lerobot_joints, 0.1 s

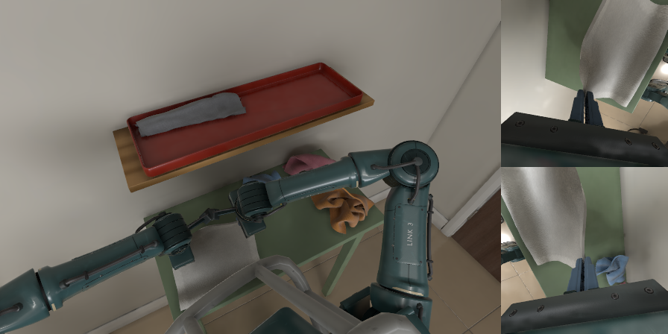R joints 131 33 -116 118 -83 69 -11, 442 -110 155, 38 0 -93, 93 1 38, 3. L joints 130 24 -114 113 99 -69 -6, 442 63 155, 38 1 -93, -93 0 -38, 4. Torso joints 251. Base. Camera 53 44 836, 60 -29 -75, -44 -90 -1
{"right_j1.pos": 131.1, "right_j2.pos": 33.3, "right_j3.pos": -115.9, "right_j4.pos": 117.8, "right_j5.pos": -82.6, "right_j6.pos": 69.3, "right_j7.pos": -11.0, "right_grip.pos": 3, "left_j1.pos": 130.1, "left_j2.pos": 24.2, "left_j3.pos": -114.0, "left_j4.pos": 113.3, "left_j5.pos": 99.2, "left_j6.pos": -69.2, "left_j7.pos": -6.0, "left_grip.pos": 4, "t1.pos": 250.6, "forward.pos": 0.0, "left.pos": 0.0, "turn_left.pos": 0.0}

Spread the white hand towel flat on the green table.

{"right_j1.pos": 127.1, "right_j2.pos": 31.8, "right_j3.pos": -118.5, "right_j4.pos": 115.4, "right_j5.pos": -89.3, "right_j6.pos": 65.9, "right_j7.pos": -9.8, "right_grip.pos": 4, "left_j1.pos": 126.5, "left_j2.pos": 23.0, "left_j3.pos": -116.9, "left_j4.pos": 111.2, "left_j5.pos": 92.7, "left_j6.pos": -66.0, "left_j7.pos": -4.9, "left_grip.pos": 4, "t1.pos": 250.6, "forward.pos": 0.1, "left.pos": 0.0, "turn_left.pos": 0.0}
